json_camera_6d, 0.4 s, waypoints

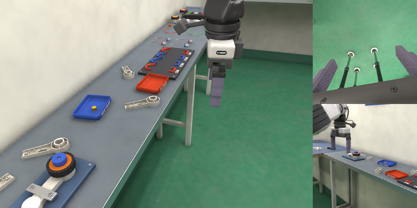R 134 -39 535, 3 82 57, 17 -56 81, 110. Camera 424, -3 -82 -56
{"arm": {"position": [0.134, -0.039, 0.535], "rotation": [-0.985, -0.068, 0.158, 0.169, -0.562, 0.810], "gripper": 0.110}}

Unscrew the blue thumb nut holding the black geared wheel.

{"arm": {"position": [0.119, -0.034, 0.531], "rotation": [-0.971, -0.107, 0.214, 0.237, -0.556, 0.796], "gripper": 0.070}}
